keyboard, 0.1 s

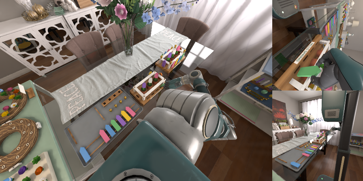R 248 637 419, -37 69 62, -75 17 -64, 18, tips 15 24 124, 15 69 126, 6 44 65, -10 43 58, -21 41 53. Base. Head -46 60. Camera 755, 0 87 49, 100 0 0

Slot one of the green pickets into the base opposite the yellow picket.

> d1 f2 s2 x15
